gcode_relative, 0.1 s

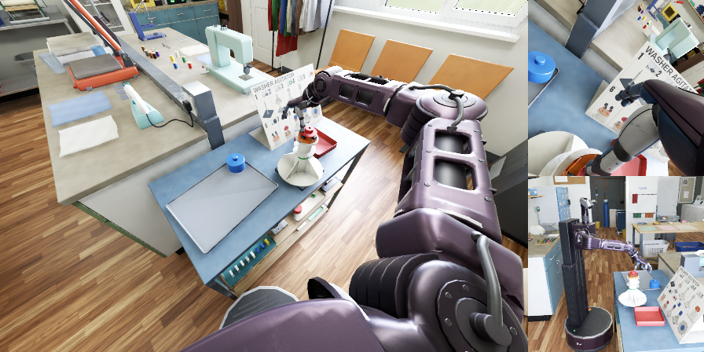R 603 -336 1032, -1 0 -100, 97 24 -1, 81, tips 15 -12 102, 20 89 104, 6 90 105, -8 34 55, -18 33 50. Base. Head -22 51. Camera 120 -30 1421, 58 -23 -78, -37 -93 0

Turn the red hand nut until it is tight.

G91 G1 X-1.6 Y-11.0 Z0.3 A0.1 B0.1 C1.9 S80.6
